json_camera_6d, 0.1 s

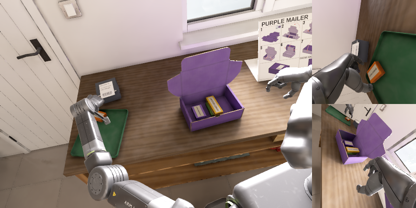R 499 -46 775, 3 58 81, -84 -43 34, 33, tips 15 14 124, 15 80 125, 6 44 74, -10 40 66, -21 39 60. L -306 35 958, -37 43 82, -37 74 -56, 47, tips 15 -4 124, 15 -89 126, 7 -43 74, -10 -40 66, -21 -39 59. Base. Camera 770, -14 -64 -75
{"right": {"position": [0.499, -0.046, 0.775], "rotation": [-0.545, 0.690, -0.476, -0.838, -0.427, 0.340], "gripper": 0.033, "thumb": [0.015, 0.014, 0.124], "index": [0.015, 0.080, 0.125], "middle": [0.006, 0.044, 0.074], "ring": [-0.010, 0.040, 0.066], "little": [-0.021, 0.039, 0.060]}, "left": {"position": [-0.306, 0.035, 0.958], "rotation": [0.853, 0.511, 0.110, -0.373, 0.742, -0.557], "gripper": 0.047, "thumb": [0.015, -0.004, 0.124], "index": [0.015, -0.089, 0.126], "middle": [0.007, -0.043, 0.074], "ring": [-0.010, -0.040, 0.066], "little": [-0.021, -0.039, 0.059]}, "base": [0.000, 0.000, 0.000]}

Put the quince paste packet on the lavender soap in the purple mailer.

{"right": {"position": [0.499, -0.046, 0.776], "rotation": [-0.545, 0.690, -0.477, -0.838, -0.428, 0.340], "gripper": 0.033, "thumb": [0.015, 0.014, 0.125], "index": [0.015, 0.080, 0.125], "middle": [0.006, 0.044, 0.074], "ring": [-0.010, 0.040, 0.066], "little": [-0.021, 0.039, 0.060]}, "left": {"position": [-0.303, 0.044, 0.970], "rotation": [0.844, 0.526, 0.108, -0.386, 0.734, -0.559], "gripper": 0.044, "thumb": [0.015, -0.007, 0.124], "index": [0.015, -0.087, 0.126], "middle": [0.006, -0.044, 0.074], "ring": [-0.010, -0.040, 0.066], "little": [-0.021, -0.039, 0.059]}, "base": [0.000, 0.000, 0.000]}
